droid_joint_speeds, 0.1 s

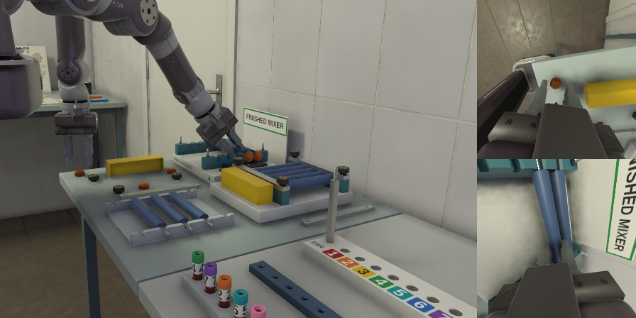R joints -34 87 1 46 -64 24 0, 650 112 57, 64 0 -77, 77 0 64, 21. L joints 18 9 83 89 -49 0 101, 269 254 38, 0 -1 -100, 94 -34 0, 36. Torso joints 841. Base. Camera 43 -875 339, 51 82 -25, 85 -52 3

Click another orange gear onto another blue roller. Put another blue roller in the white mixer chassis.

[-0.01, -0.03, 0.02, 0.02, -0.02, 0.00, 0.03, 1.00, 0.00, 0.01, -0.01, 0.00, 0.00, 0.00, 0.00, 0.61, 0.000, 0.000, 0.000, 0.00]
